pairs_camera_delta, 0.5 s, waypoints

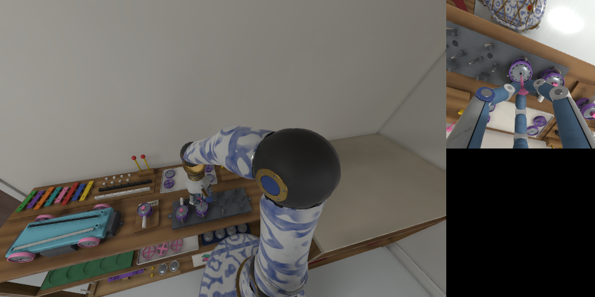R -95 206 621, -1 76 65, -100 4 -5, 11, tips 0 -9 146, 13 8 146, -13 8 146. Base. Camera 1484, 0 -75 -66

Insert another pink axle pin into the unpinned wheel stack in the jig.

position x=+1 y=+9 z=+9 grip=-11 thumb thumb_x=+0 thumb_y=+12 thumb_z=-6 index index_x=-16 index_y=-10 index_z=-9 middle middle_x=+16 middle_y=-10 middle_z=-9 | base forward=+0 left=+0 turn_left=+0.0
